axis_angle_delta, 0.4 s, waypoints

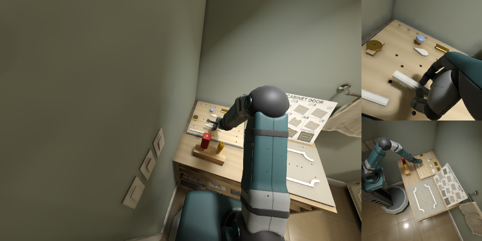R 605 132 65, -3 28 -96, 98 -19 -8, 3, tips 18 33 106, 18 58 108, 7 44 63. Base. Camera 13 194 837, 60 18 -78, 28 -96 0

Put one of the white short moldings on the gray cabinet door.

position: -2.5 -14.8 0.9; rotation: -0.01 0.04 -1.00 15.4; gripper: 0.0; thumb: 0.0 0.4 -0.2; index: 0.1 -0.7 -0.4; middle: 0.0 0.0 0.0
base: 0.0 0.0 0.0
